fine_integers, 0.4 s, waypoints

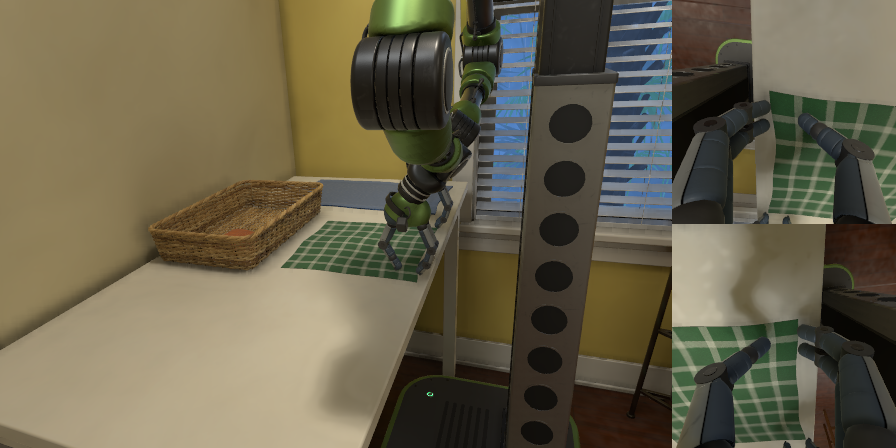R 154 -130 808, -2 0 -100, -100 0 2, 29, tips 0 -24 145, 12 23 147, -12 23 147. L 147 130 809, -2 -1 -100, 100 0 -2, 30, tips 0 24 145, 12 -23 147, -12 -23 147. Base. Camera -44 963 1220, 36 -87 -35, -93 -36 -7
15427,-12971,80847,22141,-22091,-146,2929,0,-2369,14534,1152,2250,14655,-1151,2290,14665,14706,13026,80883,-22096,-22198,323,3010,0,2427,14528,1151,-2293,14671,-1152,-2294,14677,0,0,0

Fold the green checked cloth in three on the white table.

15351,-13005,79473,22139,-22094,-154,2985,0,-2409,14562,1151,2282,14665,-1152,2328,14674,14659,13034,79517,-22098,-22211,346,3119,0,2367,14559,1151,-2282,14677,-1151,-2317,14687,-7,-5,-2
